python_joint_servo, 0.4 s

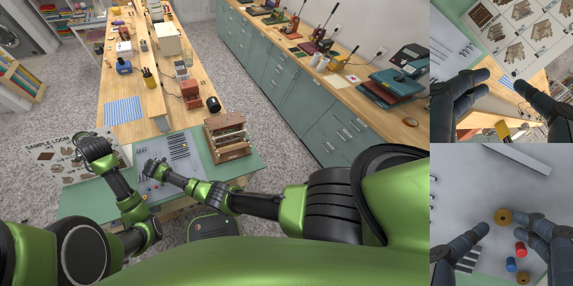R joints -56 27 59 -15 -48 -157, 445 273 50, 0 0 -100, -79 -62 0, 30, tips 0 -24 145, 12 23 146, -12 23 146. L joints 21 3 128 -28 -64 -141, 539 461 325, 51 26 -82, 39 78 49, 30, tips 0 24 145, 12 -23 147, -12 -23 147. Torso joints 768. Base. Camera 101 -9 899, 51 -9 -85, -17 -99 0
right.servo_j([-0.971, 0.472, 1.036, -0.262, -0.844, -2.732])
right.gripper.move(0.030)
right.move_thumb(0.000, -0.024, 0.145)
right.move_index(0.012, 0.023, 0.146)
right.move_middle(-0.012, 0.023, 0.146)
left.servo_j([0.374, 0.051, 2.238, -0.485, -1.117, -2.454])
left.gripper.move(0.030)
left.move_thumb(0.000, 0.024, 0.145)
left.move_index(0.012, -0.023, 0.147)
left.move_middle(-0.012, -0.023, 0.147)
torso.move(0.768)
base.move(0.000, 0.000, 0.000)

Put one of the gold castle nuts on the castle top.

right.servo_j([-0.966, 0.491, 0.938, -0.275, -0.775, -2.700])
left.gripper.move(0.031)
left.move_thumb(0.000, 0.025, 0.145)
left.move_middle(-0.012, -0.024, 0.147)
